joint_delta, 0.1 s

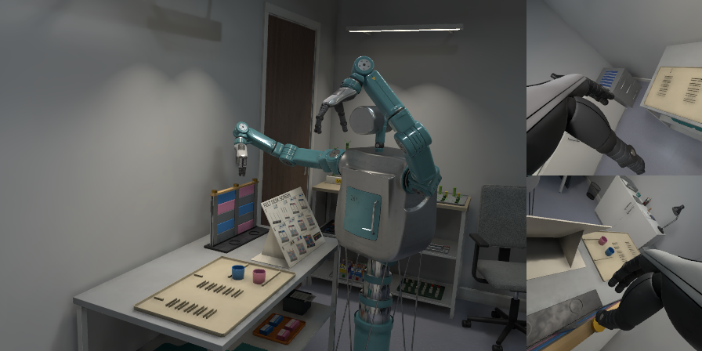R joints 60 82 -21 62 108 -110 -71, 364 -581 340, 0 0 -100, 50 86 0, 43, tips 14 18 124, 21 76 126, 4 75 125. L joints 131 26 -62 70 79 -115 42, 478 184 624, 0 0 -100, -100 0 0, 96, tips 15 12 123, 21 -106 124, 4 -106 125. Torso joints 348. Base. Camera 1494 1355 750, -53 -83 -18, -84 54 4

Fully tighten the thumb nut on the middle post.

R582435480385392463424499t500500500i500500500m500500500 L500501500500500500500500 B500500500
